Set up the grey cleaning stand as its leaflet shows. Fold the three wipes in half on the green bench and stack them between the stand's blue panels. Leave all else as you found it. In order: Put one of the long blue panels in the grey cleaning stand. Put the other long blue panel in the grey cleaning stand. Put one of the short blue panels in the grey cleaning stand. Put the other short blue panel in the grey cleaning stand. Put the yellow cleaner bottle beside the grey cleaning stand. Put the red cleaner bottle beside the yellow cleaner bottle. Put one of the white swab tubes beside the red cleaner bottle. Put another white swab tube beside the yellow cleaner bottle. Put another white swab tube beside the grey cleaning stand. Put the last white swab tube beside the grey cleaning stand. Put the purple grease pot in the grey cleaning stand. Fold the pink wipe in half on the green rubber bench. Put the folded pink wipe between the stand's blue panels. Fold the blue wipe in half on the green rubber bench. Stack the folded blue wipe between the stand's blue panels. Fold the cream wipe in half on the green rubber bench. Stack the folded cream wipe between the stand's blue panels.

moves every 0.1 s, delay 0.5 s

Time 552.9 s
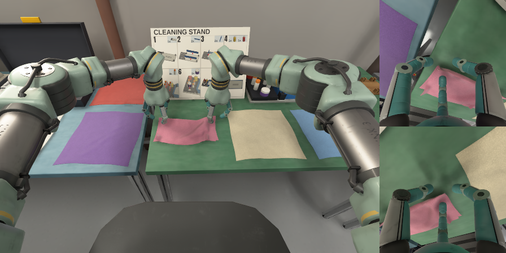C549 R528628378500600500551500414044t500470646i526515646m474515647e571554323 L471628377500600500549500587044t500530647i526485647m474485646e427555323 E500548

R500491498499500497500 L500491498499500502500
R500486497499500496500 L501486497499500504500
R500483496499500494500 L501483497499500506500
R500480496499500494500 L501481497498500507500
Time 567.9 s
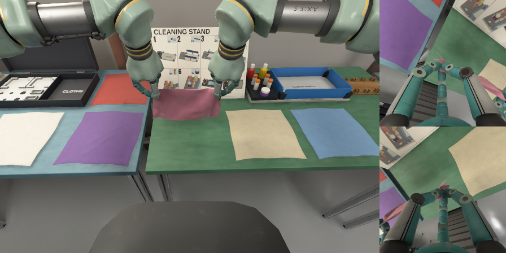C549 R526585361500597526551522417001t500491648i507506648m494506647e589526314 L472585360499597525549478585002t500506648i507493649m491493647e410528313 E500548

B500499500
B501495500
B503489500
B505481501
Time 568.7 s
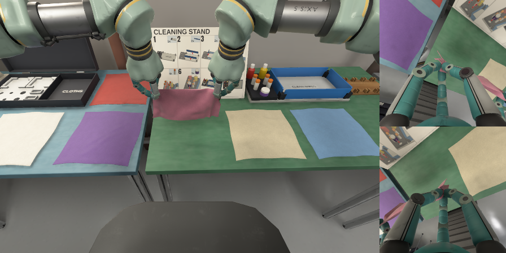C549 R526584361500597526551522417001t500491648i507506648m494506647e590526314 L473585360500597526548478585002t500506648i507493649m491493647e412528314 E500548

R500499499 B512447501
B514441502
B515437502
B516433502
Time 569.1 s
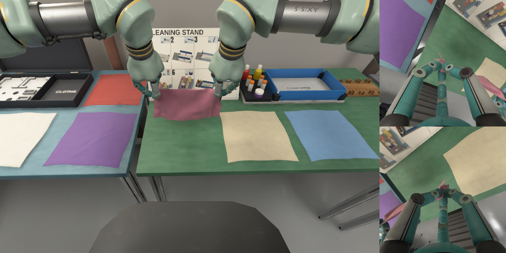C549 R526585361500597526551522417001t500491648i507506648m494506647e593526315 L473585361500597525549478585002t500506648i507493649m491493647e414528314 E500548

B516430501
B517428502
B517426502
B518425502
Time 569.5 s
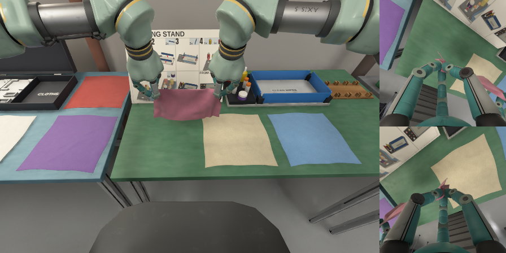C549 R526585361500597526551523417001t500491648i507506648m494506647e590526314 L473585361500597525548478585002t500506648i507493649m491493647e411528314 E500548

B518425502
B518427502
B517428502
B516430502
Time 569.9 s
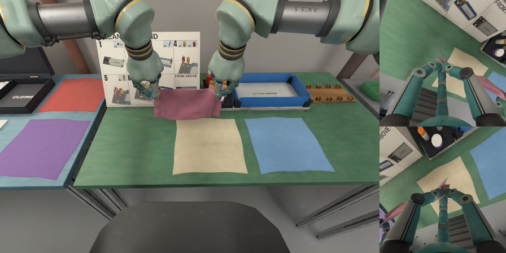C549 R526585361499597526551523417001t500491648i507506648m494506647e593526315 L472585360499597525549478585002t500506648i507493649m491493647e414528314 E500548

B515433502
B515438501
B514442501
B513447501
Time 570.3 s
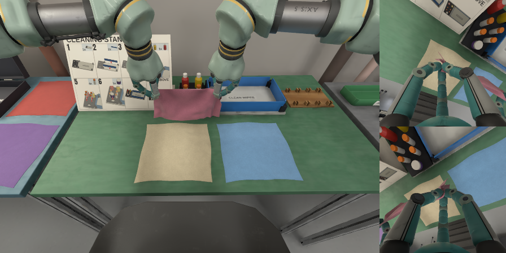C549 R525585361499597526551523417001t500491648i507506648m494506647e592526315 L472585360499597525549478585002t500506648i507493649m491493647e413528314 E500548

B511453502
B510460501
B508466501
B506473501
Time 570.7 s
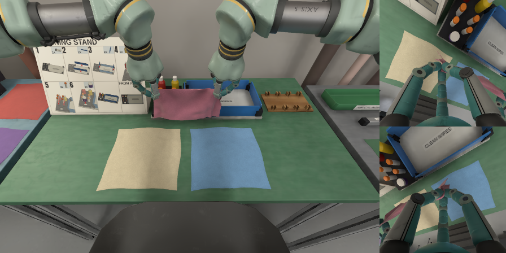C549 R525585361499597526551523417001t500491648i507506648m494506647e591526315 L472584360499597525549478585002t500506648i507493649m491493647e412528314 E500548

B504481501
B503489500
hold
hold
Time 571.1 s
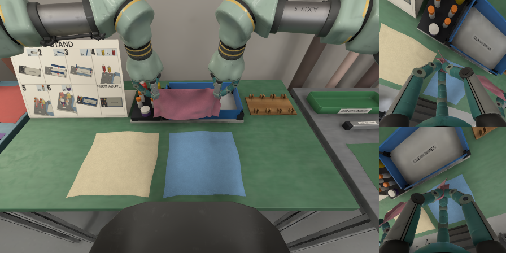C549 R525585361499597526551523417001t500491648i507506648m494506647e589526314 L472585360499597525549478585002t500506648i507493649m491493647e410528313 E500548

hold
hold
hold
hold
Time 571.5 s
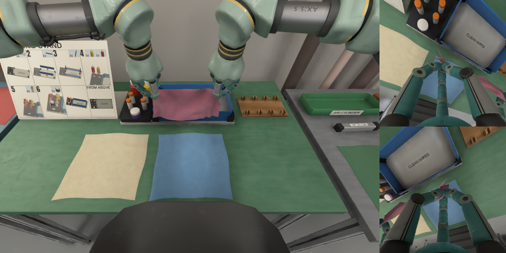C549 R525585361499597526551523417001t500491648i507506648m494506647e588526314 L472584360499597525549478585002t500506648i507493649m491493647e408528313 E500548

hold
hold
hold
hold
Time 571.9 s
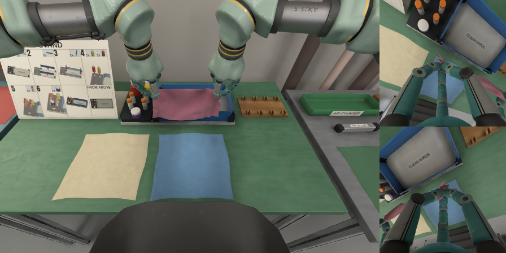C549 R526585361500597526551523417001t500491648i507506648m494506647e589526314 L472585360500597525548478585002t500506648i507493649m491493647e410528313 E500548

R505506499 L504506500
R510514500500501499500 L510513501500501501500
R515524503500502499500 L515523505
R516528507500502499500 L518527509500502501500
